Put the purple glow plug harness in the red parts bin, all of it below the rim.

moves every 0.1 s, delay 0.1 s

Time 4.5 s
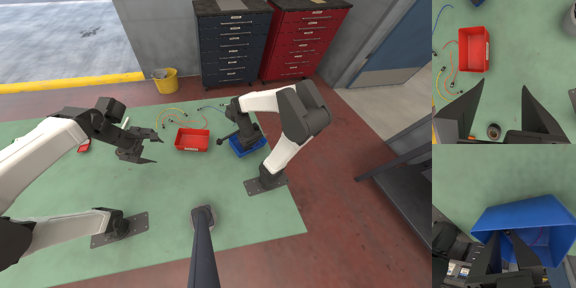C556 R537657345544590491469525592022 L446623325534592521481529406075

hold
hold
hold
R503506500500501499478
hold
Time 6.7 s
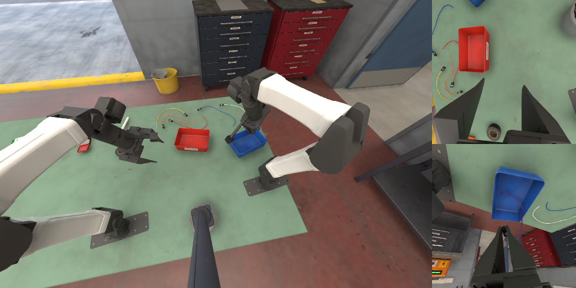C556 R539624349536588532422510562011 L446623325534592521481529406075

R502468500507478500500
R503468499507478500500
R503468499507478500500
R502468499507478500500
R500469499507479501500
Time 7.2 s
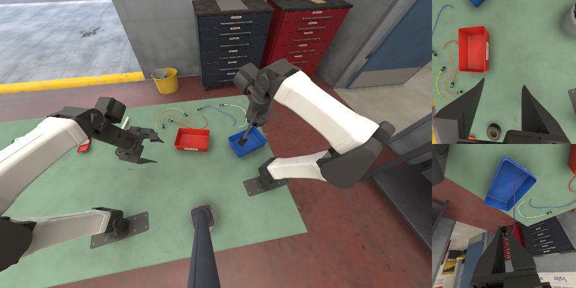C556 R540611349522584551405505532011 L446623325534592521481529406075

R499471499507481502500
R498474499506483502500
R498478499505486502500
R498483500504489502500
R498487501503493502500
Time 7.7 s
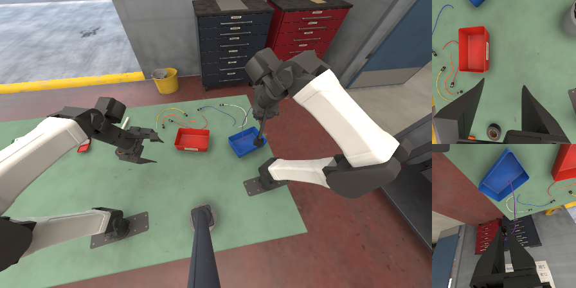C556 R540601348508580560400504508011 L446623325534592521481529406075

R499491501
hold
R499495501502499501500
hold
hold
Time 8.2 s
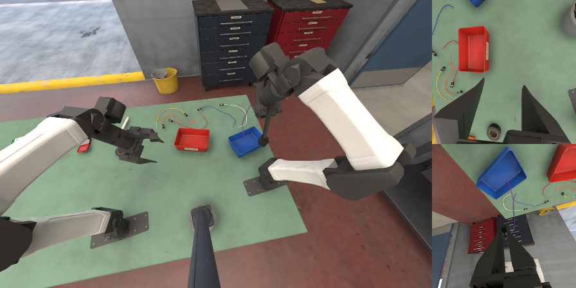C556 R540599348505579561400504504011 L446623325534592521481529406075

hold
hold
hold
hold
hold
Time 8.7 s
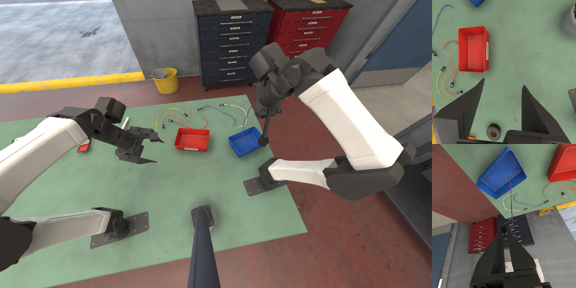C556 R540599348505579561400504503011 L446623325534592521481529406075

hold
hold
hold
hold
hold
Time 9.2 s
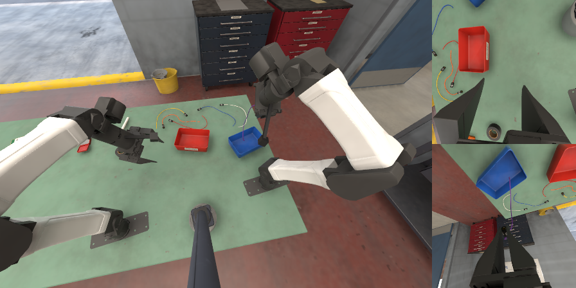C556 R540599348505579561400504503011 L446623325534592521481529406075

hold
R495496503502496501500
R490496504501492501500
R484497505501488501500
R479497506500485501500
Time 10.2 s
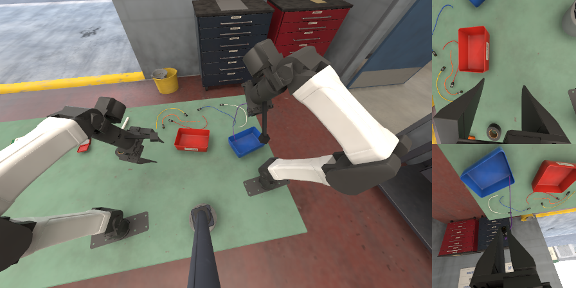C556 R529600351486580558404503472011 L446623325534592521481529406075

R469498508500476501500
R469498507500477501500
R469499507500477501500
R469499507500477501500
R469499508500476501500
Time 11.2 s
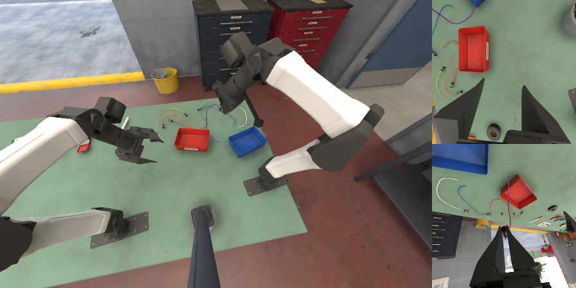C556 R506601356454582534443502418011 L446623325534592521481529406075

R470498507500476501500
R470499507500476501500
R471500506499476501500
R472500504499477500500
R473500503499477500500
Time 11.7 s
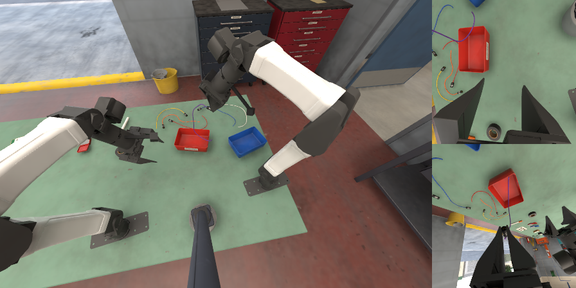C556 R494601359445582516473500404011 L446623325534592521481529406075

R475500503499479500500
R478501503499481500500
R481501502499484500500
R484501501499486500500
R487500501499489500500
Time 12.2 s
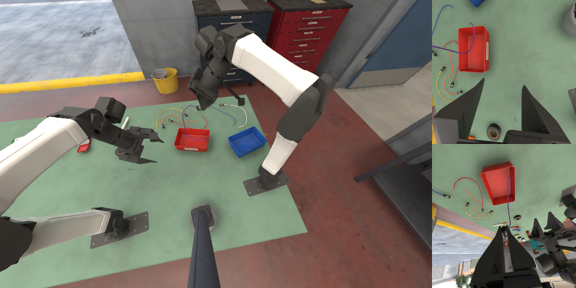C556 R485602361443582500500500400010 L446623325534592521481529406075

R490500500499492500500
R493500500
hold
hold
hold
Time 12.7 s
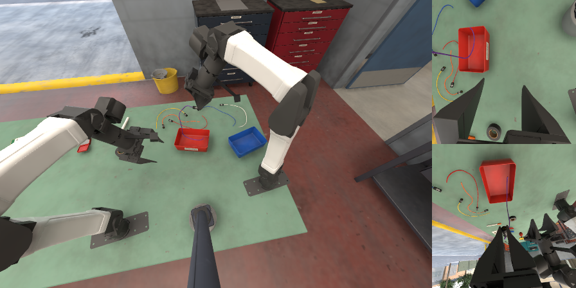C556 R483602361444582496507500400010 L446623325534592521481529406075

R497510497499499503500
R498522496499500505500
R499538495499501505500
R501546494499502503500
R501548496500504499500
R501546497500506494500
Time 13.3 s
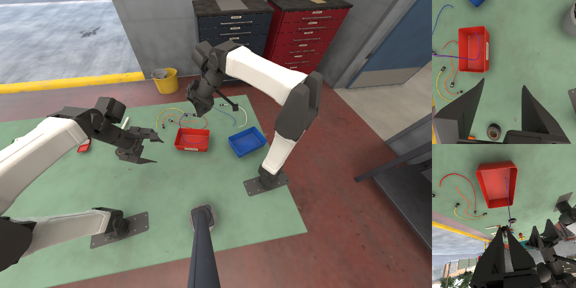C556 R482615360441581495506498400010 L446623325534592521481529406075

R501540498500507490500
R500534497500508487500
R499534498499509485500
R500536499498510484500
R501537498498510483500
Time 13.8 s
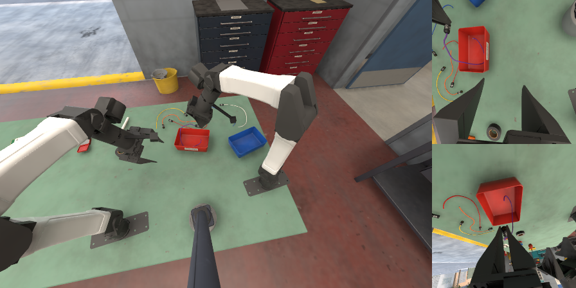C556 R482630360454589501495499400010 L446623325534592521481529406075

R501535498499509484500
R500533498499509485500
R499530499499508487500
R498530500499507489500
R496529500499506491500
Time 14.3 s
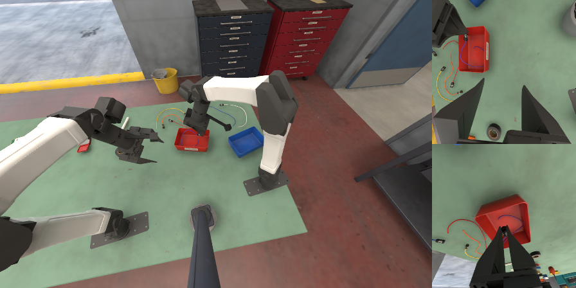C556 R484644359475597503481498402010 L446623325534592521481529406075

R496528501500505492500
R497528501500505493500
R497524502500504495500
R497520501500503496500
R498514500
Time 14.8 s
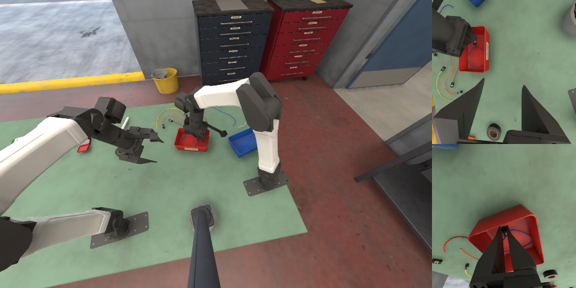C556 R483655359485599503474499403011 L446623325534592521481529406075

hold
hold
R499506499500500499515
hold
R499506500
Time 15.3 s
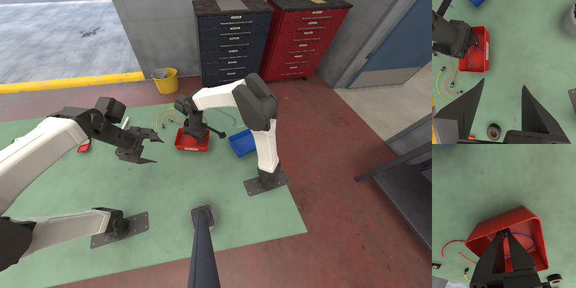C556 R483656359486599503474500403025 L446623325534592521481529406075

hold
R499503500
R497492500500501499500
R495479499
R491462499500500500503
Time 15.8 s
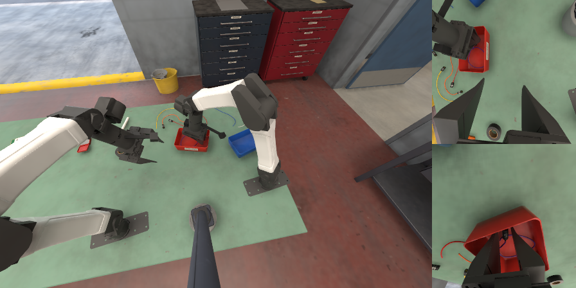C556 R483655359487599503474499404026 L446623325534592521481529406075

R490451499501500502510
R494449498503500507500
R499451497505501514507
R502456495506501519500
R504463493506500522507
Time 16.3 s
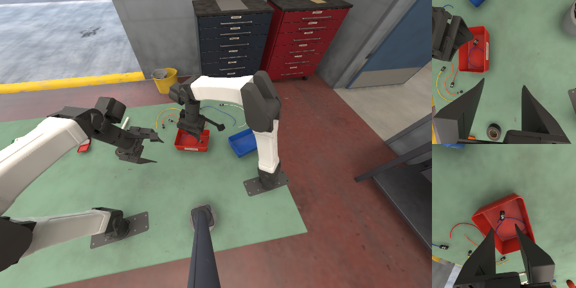C556 R481638358479598506474500404043 L446623325534592521481529406075

R507472494505500520500
R507477495504500519504
R505481495504500516500
R504483496503500514500
R504486497503500511500
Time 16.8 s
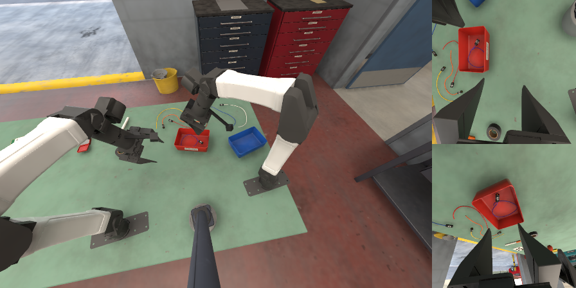C556 R482627356453588513473500404054 L446623325534592521481529406075

R503490498502500509500
R502494498
hold
hold
hold
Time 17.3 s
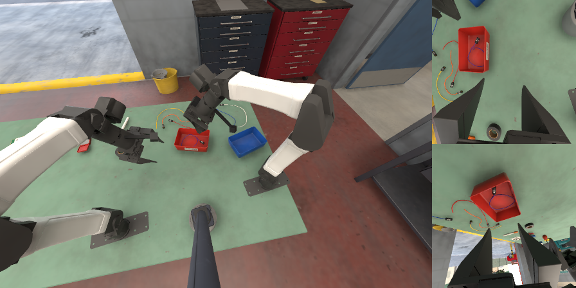C556 R483624355446583515473500404054 L446623325534592521481529406075

hold
hold
hold
hold
hold
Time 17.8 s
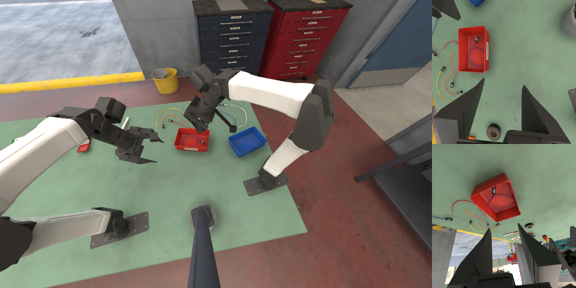C556 R483624355446583515473500404054 L446623325534592521481529406075

hold
hold
hold
hold
hold
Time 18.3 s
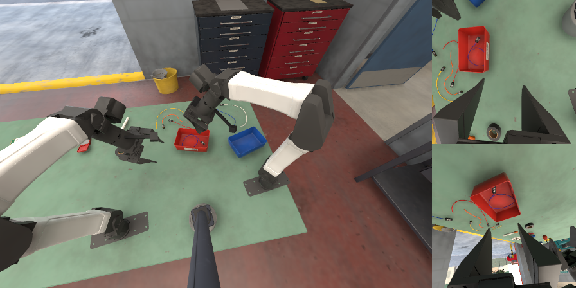C556 R483624355446583515473500404054 L446623325534592521481529406075

hold
hold
hold
hold
hold
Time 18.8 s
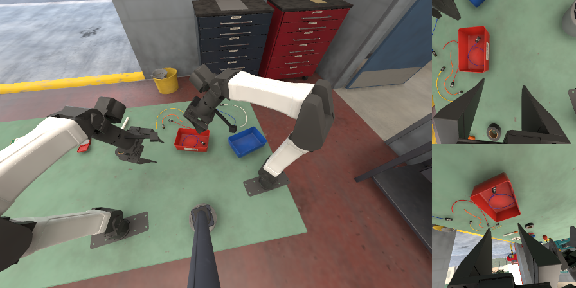C556 R483624355446583515473500404054 L446623325534592521481529406075

hold
hold
hold
hold
hold
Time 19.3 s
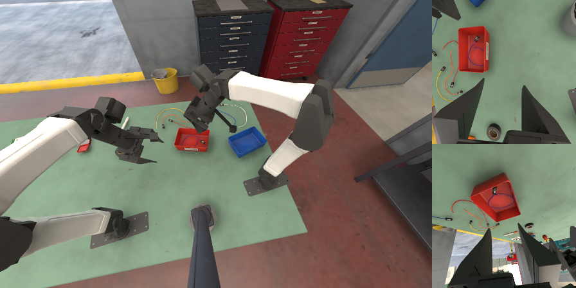C556 R483624355446583515473500404054 L446623325534592521481529406075

hold
hold
hold
hold
hold
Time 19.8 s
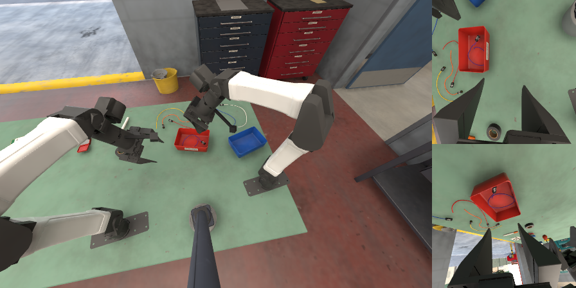C556 R483624355446583515473500404054 L446623325534592521481529406075

hold
hold
hold
hold
hold
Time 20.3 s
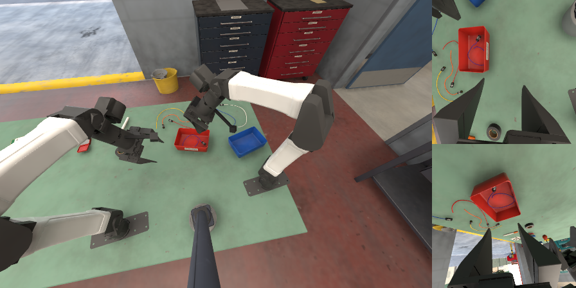C556 R483624355446583515473500404054 L446623325534592521481529406075

done
